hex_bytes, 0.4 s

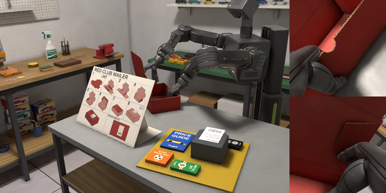R 5 511 1609, -8 94 -32, -99 -10 -5, 81, tips 13 -10 103, 18 86 105, 4 90 106, -10 90 102, -23 86 87. L 142 630 1552, 3 100 0, 100 -3 4, 0, tips 15 -34 103, 17 -45 105, 3 -42 104, -10 -40 101, -23 -41 92. Base. Camera 645, -1 36 93, 100 4 0

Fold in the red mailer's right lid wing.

6A462974195292566500080080080080381D7F37F17F9801800800800800800800800800800800800800FFF800800800800800800800800800800800800800800800800800800
